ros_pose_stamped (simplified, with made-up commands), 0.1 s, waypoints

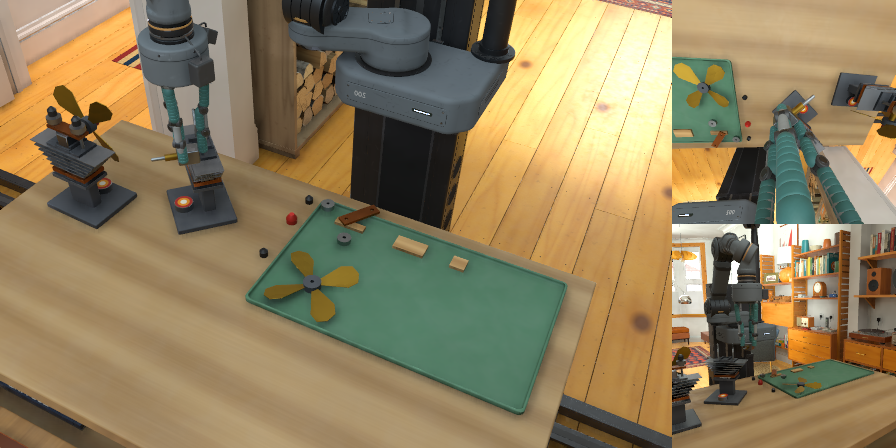R 509 -173 225, 1 1 -100, 71 -70 0, 31. Base. Camera 1233 449 899, -67 -32 -67, -45 89 3
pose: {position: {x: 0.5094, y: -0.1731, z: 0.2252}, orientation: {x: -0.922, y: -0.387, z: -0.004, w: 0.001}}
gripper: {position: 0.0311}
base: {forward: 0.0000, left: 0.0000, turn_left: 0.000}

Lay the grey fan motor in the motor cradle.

pose: {position: {x: 0.4439, y: -0.2078, z: 0.2613}, orientation: {x: -0.931, y: -0.365, z: 0.003, w: 0.003}}
gripper: {position: 0.0250}
base: {forward: 0.0000, left: -0.0001, turn_left: 0.000}
